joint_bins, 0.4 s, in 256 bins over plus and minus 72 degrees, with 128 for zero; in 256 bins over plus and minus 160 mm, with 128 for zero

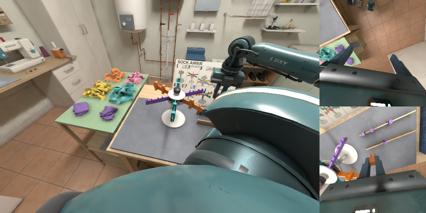R joints 82 122 -76 121 -83 94 62, 204 -525 230, 0 0 -100, -89 -46 0, 15. L joints -25 142 59 87 -43 107 -138, 387 228 506, 0 0 -100, 0 100 0, 110. Torso joints 442. Base. Head -42 44. Camera 90 -55 544, 54 -48 -69, -67 -74 0

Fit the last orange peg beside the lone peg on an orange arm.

119 123 154 141 143 138 75 0 128 128 128 128 128 128 128 255 127 128 128 128 128 128
